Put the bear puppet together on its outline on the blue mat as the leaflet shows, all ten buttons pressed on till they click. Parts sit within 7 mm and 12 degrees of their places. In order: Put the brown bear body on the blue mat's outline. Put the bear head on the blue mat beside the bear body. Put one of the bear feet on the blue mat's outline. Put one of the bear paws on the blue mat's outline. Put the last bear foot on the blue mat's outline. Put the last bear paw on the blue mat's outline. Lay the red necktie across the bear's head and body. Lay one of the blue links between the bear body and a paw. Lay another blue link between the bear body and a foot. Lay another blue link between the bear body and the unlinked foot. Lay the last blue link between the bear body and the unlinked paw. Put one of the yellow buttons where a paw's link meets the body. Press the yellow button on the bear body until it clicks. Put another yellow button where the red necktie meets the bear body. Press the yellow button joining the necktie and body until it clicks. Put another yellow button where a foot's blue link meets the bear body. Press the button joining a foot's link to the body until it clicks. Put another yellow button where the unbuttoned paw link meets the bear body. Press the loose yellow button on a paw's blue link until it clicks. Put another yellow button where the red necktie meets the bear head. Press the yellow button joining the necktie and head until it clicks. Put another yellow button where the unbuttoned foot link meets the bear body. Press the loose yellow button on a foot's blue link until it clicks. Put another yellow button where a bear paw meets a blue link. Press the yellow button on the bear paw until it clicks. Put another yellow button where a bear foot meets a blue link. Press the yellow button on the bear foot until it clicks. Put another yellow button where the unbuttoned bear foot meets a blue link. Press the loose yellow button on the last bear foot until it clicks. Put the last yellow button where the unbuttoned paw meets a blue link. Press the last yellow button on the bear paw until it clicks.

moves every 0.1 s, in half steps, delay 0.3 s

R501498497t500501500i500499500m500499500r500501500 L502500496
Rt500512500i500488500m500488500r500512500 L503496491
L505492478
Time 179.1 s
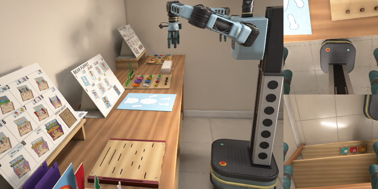C521 R669586759500600500472500404112t519434631i519566631m481566631r481434631e613527707 L547566621500600500529500596112t519566631i519434631m481434631r481566631e570523549

Rt500511500i500489500m500489500r500511500 L508484457500496500500
Rt500510499i500490499m500490499r500510499 L512478433500494500500
Rt500511500i500490500m500490500r500510500 L517476404500490500500
Rt500511500i500489500m500489500r500511500 L521476374500488500500
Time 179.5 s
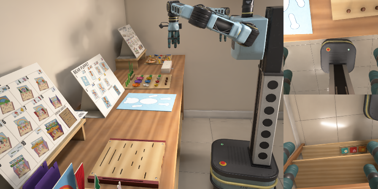C521 R669586759500600500472500404095t519445631i519556632m481556632r481444632e613527707 L547565619500600500529500596112t519566631i519434631m481434631r481566631e571523548

Rt500512500i500489500m500489500r500511500 L526482355500486500500
Rt500512500i500489500m500489500r500511500 L528486344500484500500
Rt500512500i500489500m500489500r500511500 L529494341499484498500e563532376
Rt500512500i500489500m500489500r500511500 L529498341499482498500
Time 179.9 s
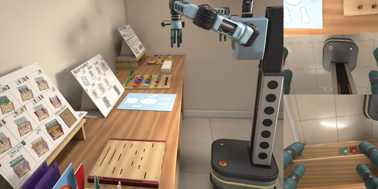C521 R669586759500600500472500404071t519457631i519545631m481545631r481455631e613527707 L549562604499600500523500597112t519566631i519434631m481434631r481566631e574523536

Rt500512500i500488500m500488500r500512500 L529504341498482497500
Rt500512500i500488500m500488500r500512500 L529510341498482497500
Rt500511500i500487500m500487500r500513500 L528516351498486497500
Rt500506500i500488500m500488500r500512500 L524522368497488499500
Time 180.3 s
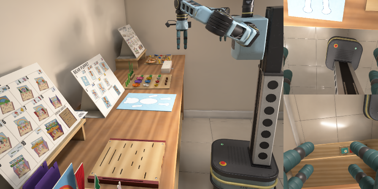C521 R669586759500600500472500404045t519472631i519533632m481533632r481467632e613527707 L554560579499600501514499599112t519566631i519434631m481434631r481566631e583528515

Rt500504500i500494500m500494500r500506500 L521522396497492499500
R503500501i500498499m500498499r500502499 L516520425497494499500
Rt500507498i500491497m500491497r500509497 L510516453
Rt500501500i500497500m500497500r500503500 L506510472
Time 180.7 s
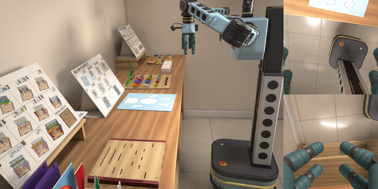C521 R669585759500600500472500404019t519483631i519519632m481519632r481481632e613527707 L558563556499600501506499600112t519566631i519434631m481434631r481566631e597538500

hold
hold
hold
Rt500499500
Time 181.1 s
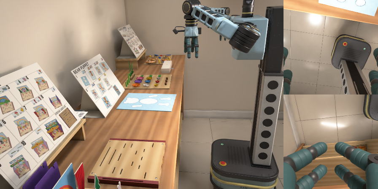C521 R669586759500600500472500404010t519487631i519513630m481513630r481487630e613527707 L559566548500600501504499600112t519566631i519434631m481434631r481566631e604544495

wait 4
L503498498
R503500498
hold
hold
hold
B500499501
L503500501 B500496507
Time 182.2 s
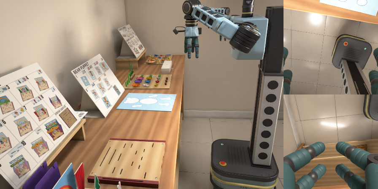C521 R669586759500600500472500404014t519485631i519515631m481515631r481485631e613527707 L559566547500600500504500600112t519566631i519434631m481434631r481566631e604544495

B501490517
B503484528
R503502505 B504477539
B505471549
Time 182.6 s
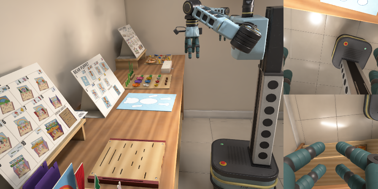C521 R667585759500600500473500404014t519485631i519515631m481515631r481485631e613527707 L560566547500600500503500600112t519566631i519434631m481434631r481566631e605544495

B506466558
B507462566
B508458572
B508455576
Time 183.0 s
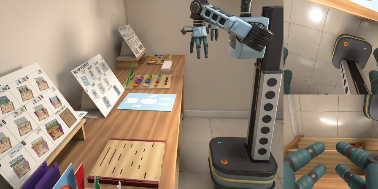C521 R649585769500600500485500401014t519485631i519515631m481515631r481485631e603527710 L570566545500600500490500600112t519566631i519434631m481434631r481566631e619544498

B509454579
B509453580
B509454580
B509455577
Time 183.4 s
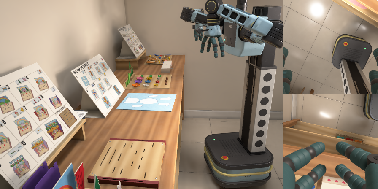C521 R616585780500600500507500400014t519485631i519515631m481515631r481485631e585527713 L587566544500600500469500595112t519566631i519434631m481434631r481566631e644544508

B508458573
B507461567
B506466560
B505470551
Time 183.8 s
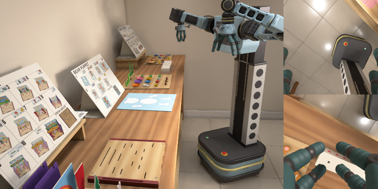C521 R579586784500600500530500405014t519485631i519515631m481515631r481485631e564527710 L605566547500600500448500585112t519566631i519434631m481434631r481566631e669544526

B504476541
B503482530
B502489519
B500495508
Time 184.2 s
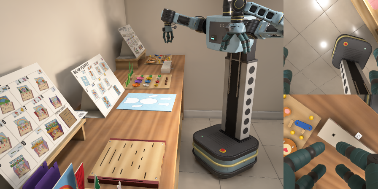C521 R552586781500600500545500411014t519485631i519515631m481515631r481485631e548527706 L617566552500600500434500575112t519566631i519434631m481434631r481566631e685544543

hold
hold
hold
hold
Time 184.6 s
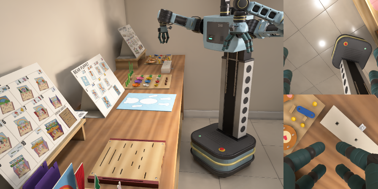C521 R544586779500600500550500413014t519485631i519515631m481515631r481485631e543527703 L620566554500600500431500572112t519566631i519434631m481434631r481566631e690544550

hold
hold
hold
hold
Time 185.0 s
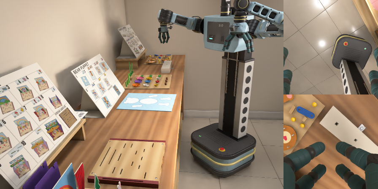C521 R544586779500600500549500413014t519485631i519515631m481515631r481485631e543527703 L621566554500600500431500572112t519566631i519434631m481434631r481566631e690544549

hold
R502498506502498499500
R501494513505498497500e496514500
R504490521509496496500e492522503
R504486528513494494500e489532502
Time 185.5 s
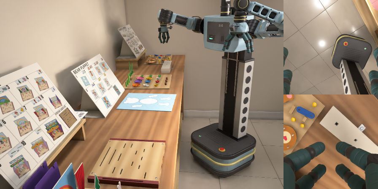C521 R544586779500600500550500413014t519485631i519515631m481515631r481485631e543527703 L621566554500600500431500572112t519566631i519434631m481434631r481566631e690544549

R504482536516490492500e488538503
R503476541520488490500e486550504
R501472547523484488500e485558507
R501464549526482485500e486564511
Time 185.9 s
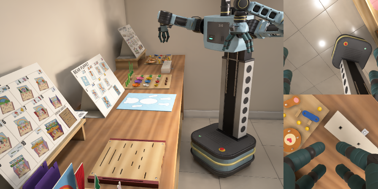C521 R545584783503600505552503414014t519485631i519515631m481515631r481485631e542530704 L621566554500600500431500572112t519566631i519434631m481434631r481566631e690544549

R497458552529478482500e488570510
R493452552531474478500e490578514
R489448553535472473500e492588522 Le496500498
R482444550536468467500e497598525
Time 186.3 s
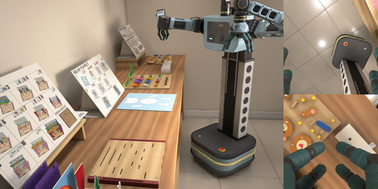C521 R545579790509598518559510420014t519485631i519515631m481515631r481485631e540538705 L621566554500600500431500572112t519566631i519434631m481434631r481566631e690544549

R474440545539464461500e503604531
R464438537539458453500e509604537
R453440528538454445500e517606541
R444446517535452437500e526608548
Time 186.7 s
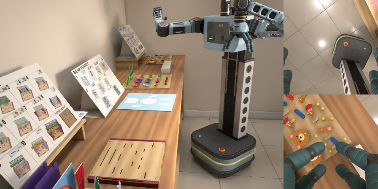C521 R543570799519590538573513433014t519485631i519515631m481515631r481485631e538551709 L621566554500600500431500572112t519566631i519434631m481434631r481566631e690544549

R435458506534452428500e535608554
R427472497534452419500e546608561
R420492487531452408500e557606566
R418516479529452398500e566600574
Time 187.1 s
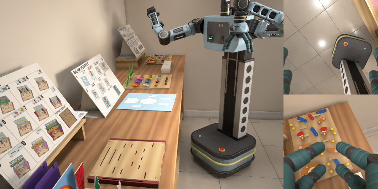C521 R535560804531572562589500455014t519485631i519515631m481515631r481485631e540568715 L621566554500600500431500572112t519566631i519434631m481434631r481566631e690544549

R420544475527456387500e577592579
R429570474525464379500e586582585
R444598476524472371500e593568590
R466624484524482363500e598554594
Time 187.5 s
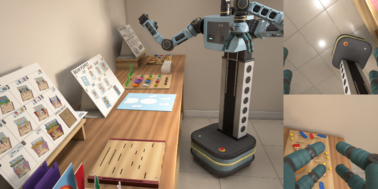C521 R522558802541539582588459476014t519485631i519515631m481515631r481485631e548585725 L621566554500600500431500572112t519566631i519434631m481434631r481566631e690544549

R495642496526492355500e605540597
R528654513528504351500e608524597
R557646530540514351500e609504599
R541564512592502391500e582474597
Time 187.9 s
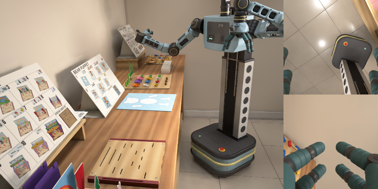C521 R513573798540495592543413477014t519485631i519515631m481515631r481485631e562597740 L621566554500600500431500572112t519566631i519434631m481434631r481566631e690544549

R489456453646452454500e538448585
R437386376675386499500e498430568
R415388312679332504500e475424554
R425440280673306481500e466418543
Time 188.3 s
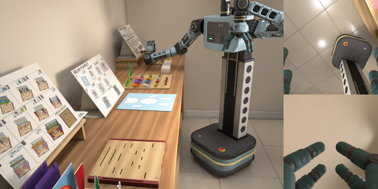C521 R518590800520441578475420446014t519485631i519515631m481515631r481485631e579599756 L621566554500600500431500572112t519566631i519434631m481434631r481566631e690544549

R455512282667298445500e466414539
R493580312662306408500e466408536
R533634362662330379500e467404533
R570658412670368391500
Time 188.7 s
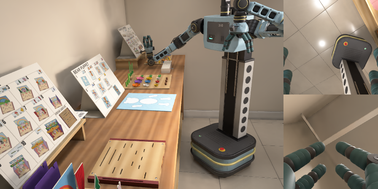C521 R505573769486401492549500413014t519485631i519515631m481515631r481485631e578587766 L620566554500600500431500572112t519566631i519434631m481434631r481566631e689544549

R607656455669398441500
R637638507656404499500
R659610569633394533500
R673576636611382540500e488384508 Le500502500
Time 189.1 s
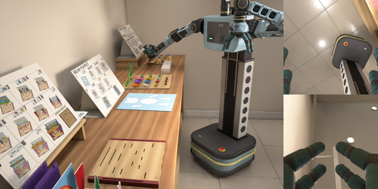C521 R510594744493461408600498493014t519485631i519515631m481515631r481485631e573573771 L621566554500600500431500572112t519566631i519434631m481434631r481566631e690544549

R677534693592376531500e500384507
R679486737574376515500e517390508
R674442756563382498500e534396512
R628434725564414492500e545418514
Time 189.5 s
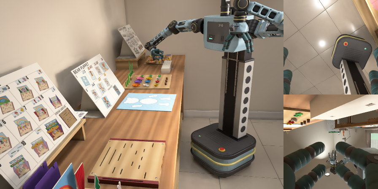C521 R536615755545534417588496547014t519485631i519515631m481515631r481485631e569556773 L621566554500600500431500572112t519566631i519434631m481434631r481566631e689544549

R560460659569458503500e549446516
R495498596571496521500e545476519
R456524554568520535500e544494520
R438534537563534543500e542506521
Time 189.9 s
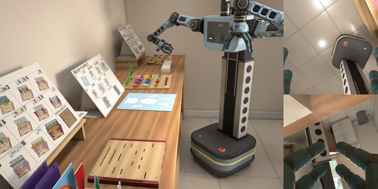C521 R561609795577556470551473581014t519485631i519515631m481515631r481485631e573539775 L621566554500600500431500572112t519566631i519434631m481434631r481566631e689544549

R433534529556540547500e542510521
R431532525549544547500e538516518
R430528521542544547500e536514515
R431524518536546546500e533520514
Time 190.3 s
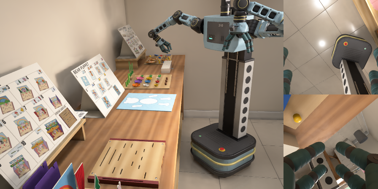C521 R556612806564576488565455561014t519485631i519515631m481515631r481485631e579537778 L620566554500600500431500572112t519566631i519434631m481434631r481566631e689544549

R432522513531544544500e530520514
R433518510524544541500e526524512
R436514508520542539500e525524510
R439512506517540537500e520524509
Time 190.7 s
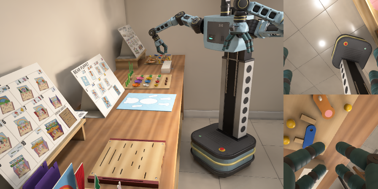C521 R545617810542591494587462532014t519485631i519515631m481515631r481485631e585539780 L621566554500600500431500572112t519566631i519434631m481434631r481566631e689544549

R444510502513536535500e517522508
R449508502511532531500e516522506
R455504500508530528500e516524506
R462502500505526523500e514518503
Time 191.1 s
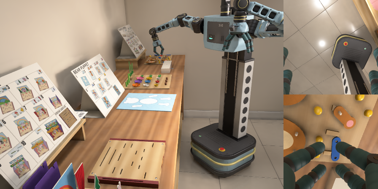C521 R535620812522598498597478507014t519485631i519515631m481515631r481485631e589543782 L621566554500600500431500572112t519566631i519434631m481434631r481566631e689544549

R468502499503522519500e511516502
R474502500501518516500e506512501
R480500499501514513500e507514503
R486500500501510509500e504506500
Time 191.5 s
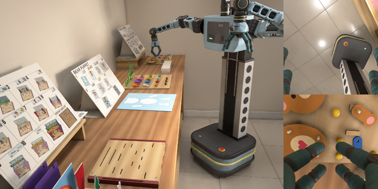C521 R527621812508600500599492490014t519485631i519515631m481515631r481485631e591547783 L621566554500600500431500572112t519566631i519434631m481434631r481566631e689544549

Re503506501
R497498499
hold
hold
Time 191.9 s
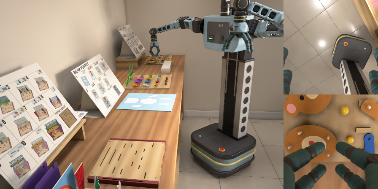C521 R524621812501600500598499482014t519485631i519515631m481515631r481485631e592549783 L621566554500600500431500572112t519566631i519434631m481434631r481566631e689544549

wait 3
R502498499
hold
hold
R501502497
R500506496501498502500
R498512494
R498520494
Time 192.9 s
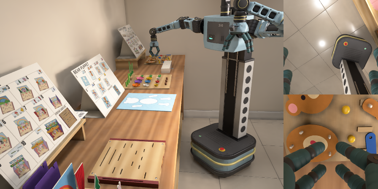C521 R523621812500600500598500482014t519485631i519515631m481515631r481485631e592549783 L621566554500600500431500572112t519566631i519434631m481434631r481566631e689544549

R500538496
R499552498
R500552500
R500544500
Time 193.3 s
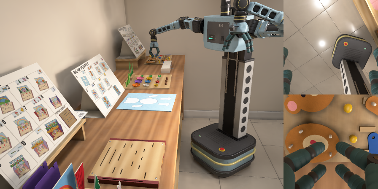C521 R523624811500600500598500483014t519485631i519515631m481515631r481485631e592549783 L621566554500600500431500572112t519566631i519434631m481434631r481566631e689544549

R503530501
R503518501
R503508501
hold
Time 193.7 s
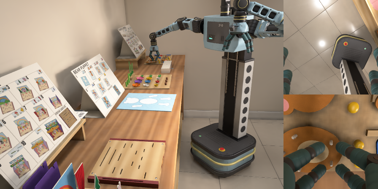C521 R523632811500600500598500483014t519485631i519515631m481515631r481485631e589550782 L620566554500600500431500572112t519566631i519434631m481434631r481566631e689544549

R502500499
hold
hold
hold
Rt500505500i500494500m500494500r500506500
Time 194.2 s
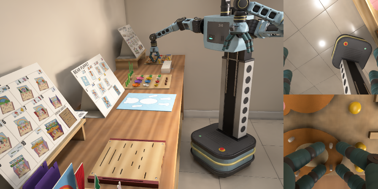C521 R523634811500600500598500483014t519485631i519515631m481515631r481485631e588551782 L621566554500600500431500572112t519566631i519434631m481434631r481566631e689544549

hold
Rt500505500i500494500m500494500r500506500
Rt500505500i500494500m500494500r500506500
Rt500505500i500494500m500497500r500501500
Rt500502499i500496498m500496498r500504498
Rt500503498i500494497m500493497r500507497
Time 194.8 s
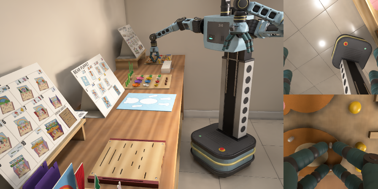C521 R523634811500600500598500483004t519489631i519510632m481510632r481490632e588551782 L621566554500600500431500572112t519566631i519434631m481434631r481566631e689544549

hold
R502496499m500494497
R502492499r500506497
R503480501
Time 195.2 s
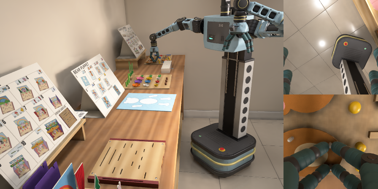C521 R523634811500600500598500483001t519491631i519508632m481508632r481491632e588551782 L621566554500600500431500572112t519566631i519434631m481434631r481566631e689544549

R503466501
R503448501
R502428499
R503414501e527490504
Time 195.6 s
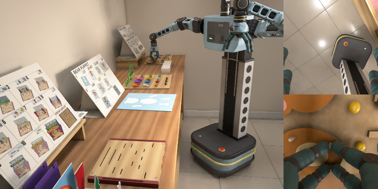C521 R523632811500600500598500483001t519490631i519508632m481508631r481491631e588550782 L621566554500600500431500572112t519566631i519434631m481434631r481566631e689544549

R502406499
R504404500
R502402499
R504404500
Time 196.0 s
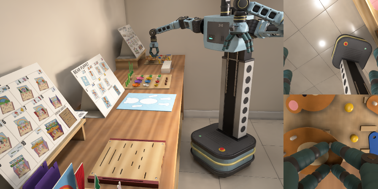C521 R523621811500600501598501483001t519490631i519508631m481508631r481491631e591548783 L621566554500600500431500572112t519566631i519434631m481434631r481566631e689544549

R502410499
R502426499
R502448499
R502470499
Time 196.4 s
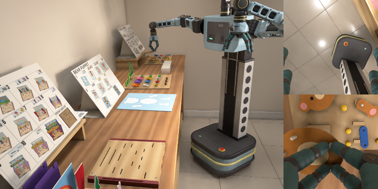C521 R523606811499600501598501483001t519490631i519508631m481508631r481491631e594546783 L621566554500600500431500572112t519566631i519434631m481434631r481566631e689544549

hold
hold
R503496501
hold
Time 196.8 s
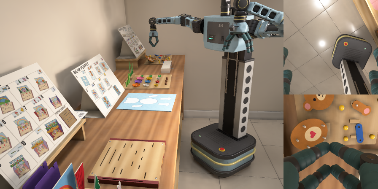C521 R523597811500600500598500483000t519492630i519506631m481506630r481493630e594544783 L621566554500600500431500572112t519566631i519434631m481434631r481566631e689544549

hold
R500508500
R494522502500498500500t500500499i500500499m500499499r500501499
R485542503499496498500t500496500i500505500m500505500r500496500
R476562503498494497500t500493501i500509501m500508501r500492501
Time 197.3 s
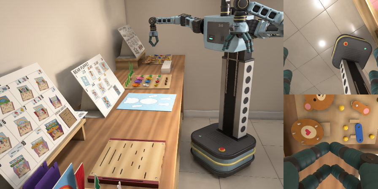C521 R523597811500600500598500483000t519492630i519506631m481506630r481493630e594544783 L621566554500600500431500572112t519566631i519434631m481434631r481566631e689544549

R467586504498494497500m500508501
R461602506500492496500
R461604506500492496500i500503500
R466594506500494496500
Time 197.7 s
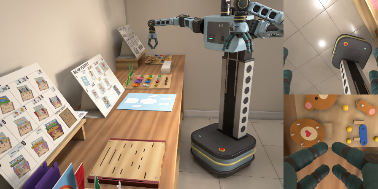C521 R520604812501600499599499485007t519487631i519511631m481511631r481489631e591545783 L621566554500600500431500572112t519566631i519434631m481434631r481566631e689544549

R476572503
R483550504502496499500
R492530503
hold
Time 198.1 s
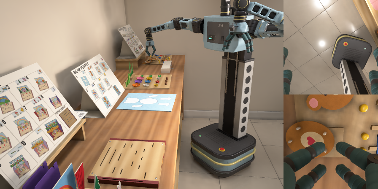C521 R514621813505600498599495488014t519485631i519515631m481515631r481485631e579549779 L620566554500600500431500572112t519566631i519434631m481434631r481566631e689544549

R500506500501500502500
hold
hold
hold
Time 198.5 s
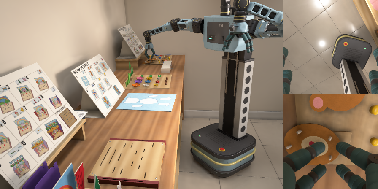C521 R512626813505600498599495490014t519485631i519515631m481515631r481485631e573551776 L621566554500600500431500572112t519566631i519434631m481434631r481566631e689544549

R503510501
R503522501
R503530501
R503530501502500499500
R503524501
